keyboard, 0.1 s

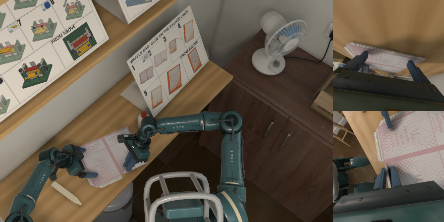R -41 1531 730, -36 85 -39, -48 19 86, 14. L -197 1535 743, 55 78 30, -48 0 88, 110. Base. Camera 1551, 6 84 54, 100 -7 0

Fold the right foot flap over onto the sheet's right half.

R> a3 f1 i4 j2 x1
